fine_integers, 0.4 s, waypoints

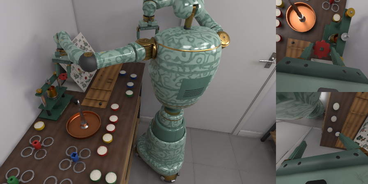R 236 158 374, 0 -1 -100, 0 100 -1, 110. L 153 704 236, -36 17 -92, 45 89 -1, 58. Base. Camera -792 538 892, 71 -23 -67, -28 -96 4
23604,15834,37350,-10,-31398,234,11000,15256,70399,23580,-6373,-26602,-1214,5835,0,0,0

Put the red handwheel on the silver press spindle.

23621,15843,37397,-11,-31401,230,11000,15034,74580,27172,-6357,-26583,-1353,4841,1,-5,1
